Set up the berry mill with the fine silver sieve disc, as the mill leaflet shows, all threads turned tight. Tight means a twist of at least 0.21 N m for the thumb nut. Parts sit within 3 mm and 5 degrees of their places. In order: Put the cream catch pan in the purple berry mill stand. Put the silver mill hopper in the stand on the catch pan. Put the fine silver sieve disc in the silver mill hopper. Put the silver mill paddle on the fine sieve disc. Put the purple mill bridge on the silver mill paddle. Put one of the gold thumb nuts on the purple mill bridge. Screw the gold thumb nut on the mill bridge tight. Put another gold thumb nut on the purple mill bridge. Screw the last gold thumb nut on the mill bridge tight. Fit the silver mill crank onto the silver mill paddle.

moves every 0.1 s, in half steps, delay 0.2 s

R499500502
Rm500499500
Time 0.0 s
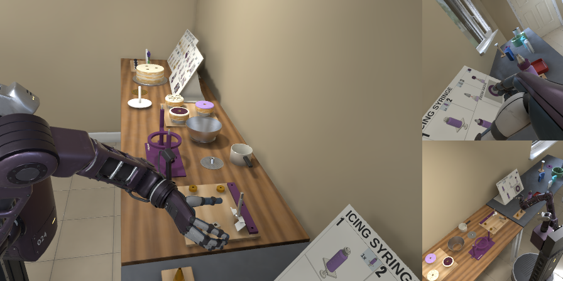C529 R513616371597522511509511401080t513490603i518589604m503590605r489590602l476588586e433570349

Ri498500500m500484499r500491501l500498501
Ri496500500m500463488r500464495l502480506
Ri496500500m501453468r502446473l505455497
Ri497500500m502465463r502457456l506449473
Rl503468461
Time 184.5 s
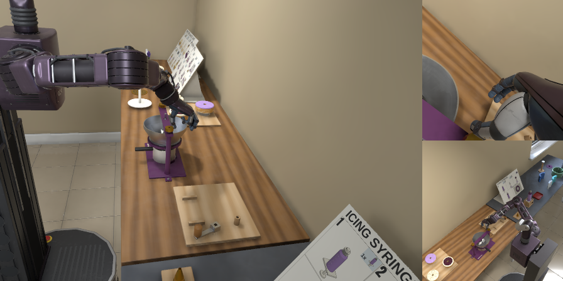C529 R486629497499600500597501523044t521514604i520571606m506571605r492534555l482533550e454561428

R472502496t491487500
R471502506t495485500
R474502517t500486500
R482500524t504491500
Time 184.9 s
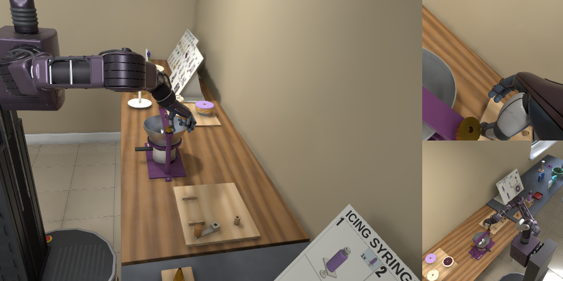C529 R483629493500600500597500523042t508516604i520571606m506571605r492534555l482533550e453561424

R494500527t507496500
R502500526t508500500e506494523
R512498521t508504501
R521498515t507507501
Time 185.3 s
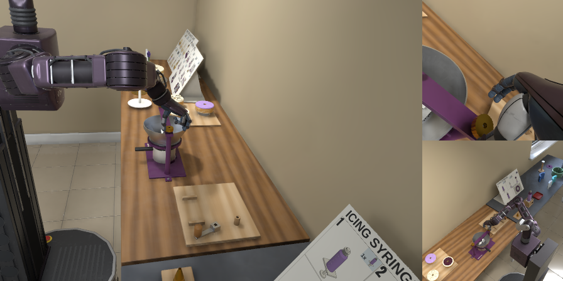C529 R479630497499600500597501523059t506499603i520571606m506571605r492534555l482533550e454561428

R524500505t503510501
R525500495t500512500
R521500488t497513500
R513500479t494511500
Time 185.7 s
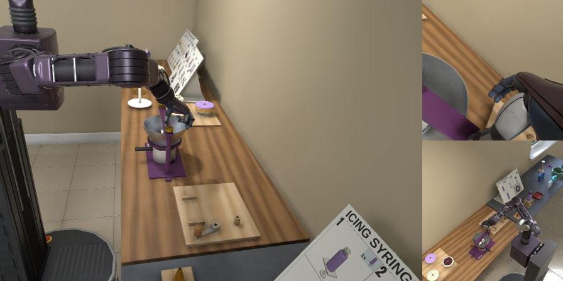C529 R482630500499600500597501523059t518499604i520571606m506571605r492534555l482533550e455561431

R506502475t492508500
R496502474t490503500
R484502478t490498500
R477500487t490494500
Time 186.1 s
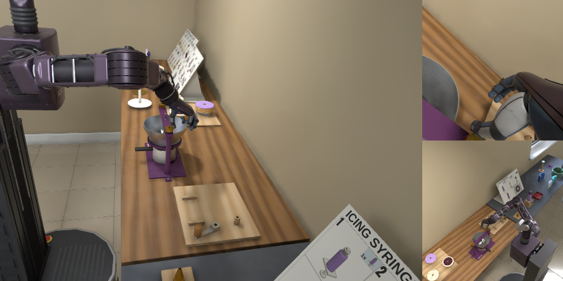C529 R486630497499600500597501523043t519515604i520571606m506571605r492534555l482533550e454561428

R477500493t492490500
Rt497488501
Rt500488501
Rt503492501
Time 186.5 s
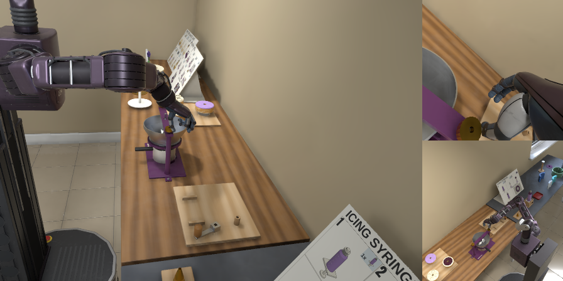C529 R483630493500600500597500523041t507517603i520571606m506571605r492534555l482533550e453561424

Rt504494500
Rt506496500
R495500503t506498500
R489500507t507500500
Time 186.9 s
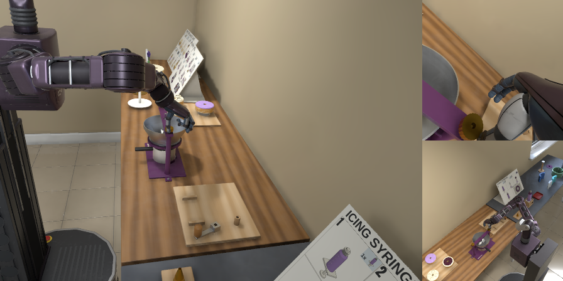C529 R482630493499600500597501523053t507505604i520571606m506571605r492534555l482533550e453561424

R483498514t507502501
R483498520t507503501e504494520
R488498526t508504501
R498498527t509507501
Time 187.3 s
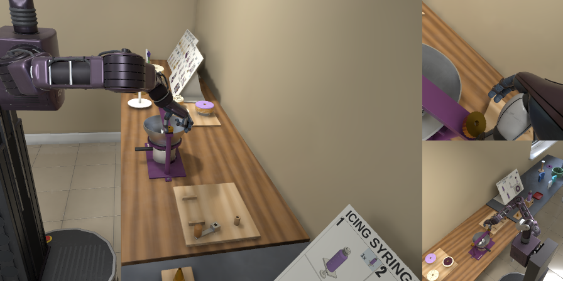C529 R481630493499600500597501523055t508503604i520571606m506571605r492534555l482533550e454561425

R509500526t508509501
R517500518t505511500
R522500509t501510500
R521500498t498507499
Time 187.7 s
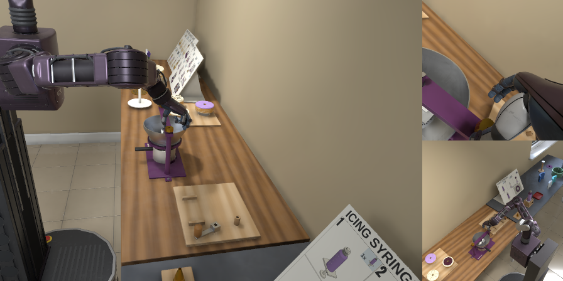C529 R480630499499600500597501523055t517503605i520571606m506571605r492534555l482533550e455561430

R518500491t496504500
R511498485t494501500
R506500481t494498500
R496500478t493496500
